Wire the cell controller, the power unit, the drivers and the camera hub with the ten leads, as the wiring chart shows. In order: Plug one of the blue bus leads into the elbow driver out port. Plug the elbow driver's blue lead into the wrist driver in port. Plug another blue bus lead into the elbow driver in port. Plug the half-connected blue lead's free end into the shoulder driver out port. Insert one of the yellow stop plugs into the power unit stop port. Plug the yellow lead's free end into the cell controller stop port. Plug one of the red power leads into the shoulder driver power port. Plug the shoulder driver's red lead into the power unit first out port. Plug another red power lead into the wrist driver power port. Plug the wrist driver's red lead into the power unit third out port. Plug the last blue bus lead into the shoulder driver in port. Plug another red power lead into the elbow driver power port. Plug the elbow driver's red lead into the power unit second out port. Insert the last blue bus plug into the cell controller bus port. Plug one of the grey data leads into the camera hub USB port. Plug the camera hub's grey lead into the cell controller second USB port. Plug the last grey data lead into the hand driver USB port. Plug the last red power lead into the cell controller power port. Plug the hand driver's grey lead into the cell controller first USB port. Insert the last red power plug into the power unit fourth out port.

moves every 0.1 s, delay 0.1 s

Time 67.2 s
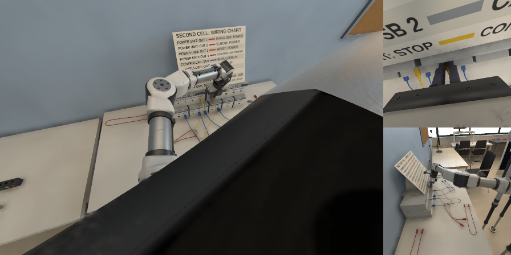C551 R528630415489594532596501529011e472564333 E463551

R498499504
R499499500
R499499499
hold
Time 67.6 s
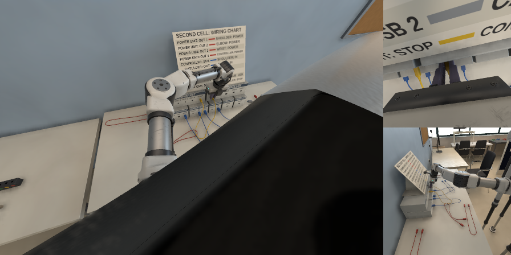C551 R528630414489594533596501529011e471564332 E463551

hold
R499499499500500500511
hold
hold
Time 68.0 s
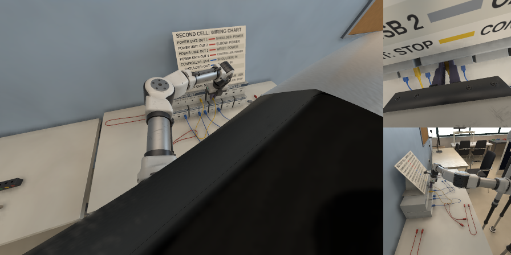C552 R528630414490593534596500529011e470564332 E463551

hold
hold
hold
R501500500
R502497497
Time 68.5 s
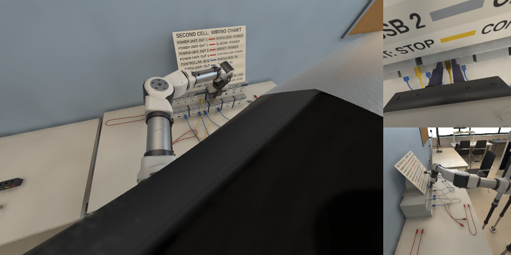C551 R528630414489593534596500529022e470564332 E463551

R503494493
R504489485500501500500
R507486476500503500504e489485495
R511486465500507500500e484482493
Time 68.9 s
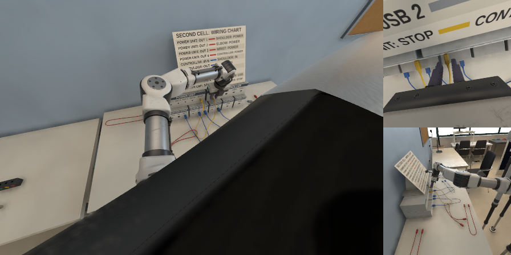C551 R529627409490593534596500528022e469562331 E463551

R513488456500511500500e479483491
R511493449499515500500e474485489
R504499447499518500500e470488487
R487503453499519500500e460492483
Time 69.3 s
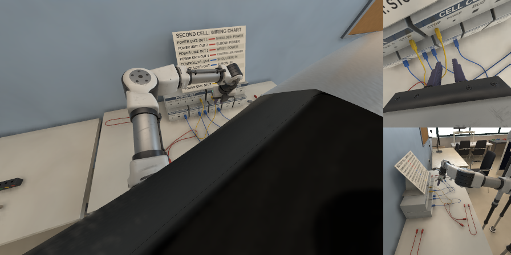C551 R534623391496593536599500511026e460555328 E463551

R468507461499519500500e449497477
R450510471499519500500e440502469
R439512477499519500500e436505461
R433513480499519500500e437508454
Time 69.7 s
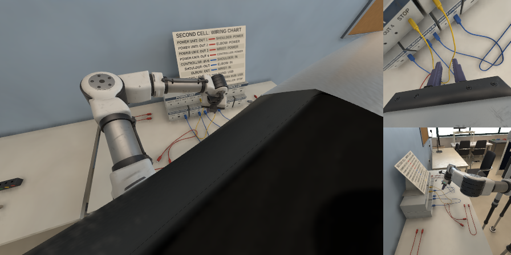C551 R516626374506593535598501481026e434553314 E463551

R432513480499519500500e441510449
R432513480499519500500e446513445
R432512480499519500500e454511443
R433512480500519500500e460513441
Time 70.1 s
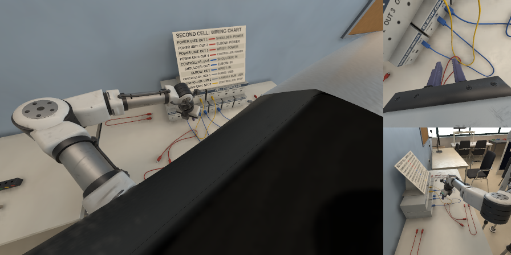C551 R491631367515594532591500458026e416556297 E463551

R433512480500519501500e467517443
R433513480500519501500e472518443
R432513480499519501500e479518448
R434512483499519500500e485518455
